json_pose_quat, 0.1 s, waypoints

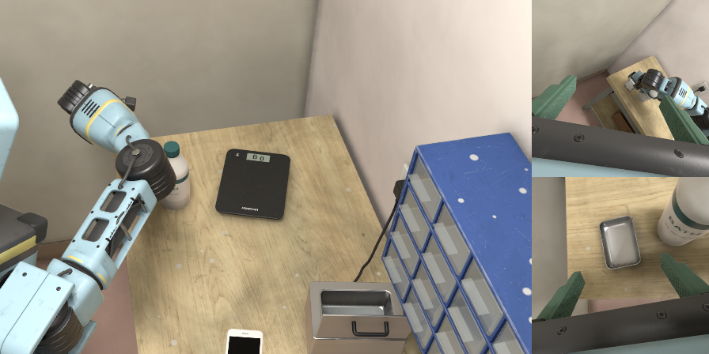R 634 -63 105, 36 -35 -86, -70 -71 0, 100. L 383 298 461, 77 -39 -50, -20 -90 39, 110. Camera -326 -759 1296, 63 23 -74, 39 -92 5
{"right": {"position": [0.634, -0.063, 0.105], "rotation": [0.099, 0.892, -0.368, 0.242], "gripper": 0.100}, "left": {"position": [0.383, 0.298, 0.461], "rotation": [0.223, 0.867, 0.002, 0.445], "gripper": 0.110}}

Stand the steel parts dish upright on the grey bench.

{"right": {"position": [0.634, -0.062, 0.108], "rotation": [0.099, 0.892, -0.369, 0.243]}}
